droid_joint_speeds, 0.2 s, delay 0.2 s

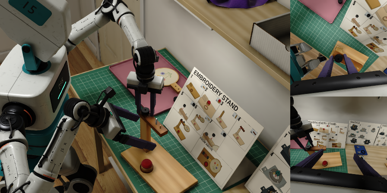R joints 84 63 -43 125 86 -82 -150, 482 -196 345, 66 38 -64, 50 -86 0, 128. L joints 127 12 -115 84 -52 81 143, 458 34 221, 0 0 -100, 99 -14 0, 42. Torso joints 312. Base. Camera 621 -1086 1275, -11 75 -65, 99 14 0

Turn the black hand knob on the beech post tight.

[0.00, 0.00, 0.00, 0.00, 0.00, 0.00, 0.00, 0.00, 0.00, 0.00, 0.00, 0.00, 0.00, 0.00, 0.01, 0.95, 0.000, 0.000, 0.000, 0.00]
